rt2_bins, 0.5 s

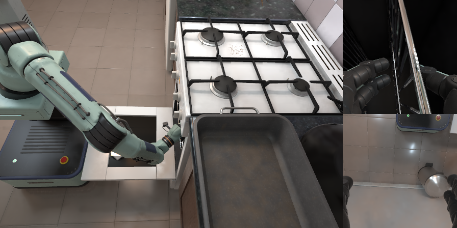R 500 -190 1018, 0 0 -100, 0 100 0, 152, tips 0 -92 177, 15 90 178, -15 90 178. L 65 860 555, -65 74 14, 9 -11 99, 34, tips 0 29 176, 15 -27 178, -15 -28 178. Camera 613 673 1379, -56 7 -82, 4 100 5

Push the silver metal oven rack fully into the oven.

0 128 128 128 128 128 128 0 128 128 128 128 128 128 128 128 128 126 147 128 128 128 128 198 128 128 128 128 128 128 128 128 128
